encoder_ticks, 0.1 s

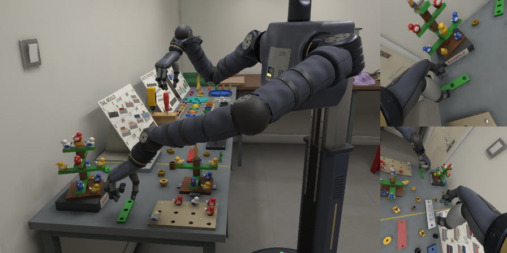R joints 23 58 7 131 76 -97 12, 420 -301 1131, 0 0 -100, 88 47 0, 38, tips 15 20 124, 24 73 125, 6 73 126, -10 41 66, -21 39 60. L joints 71 16 -98 64 51 -41 46, 661 27 859, 0 0 -100, -93 37 0, 35, tips 15 -22 124, 24 -72 125, 6 -72 126, -10 -40 66, -21 -39 59. Torso joints 770. Base. Camera 717 947 1374, -28 -91 -31, -95 30 -3
2305,2709,2123,3535,2911,949,2180,38,15,20,124,24,73,125,6,73,126,-10,41,66,-21,39,60,2852,2228,938,2778,2629,1582,2568,35,15,-22,124,24,-72,125,6,-72,126,-10,-40,66,-21,-39,59,770,0,0,2048

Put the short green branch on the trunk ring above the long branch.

2305,2709,2123,3535,2911,949,2180,38,15,20,124,24,73,125,6,74,126,-10,41,66,-21,39,60,2851,2228,938,2777,2628,1584,2567,35,15,-22,124,24,-72,125,6,-72,126,-10,-41,65,-21,-39,59,770,0,0,2048
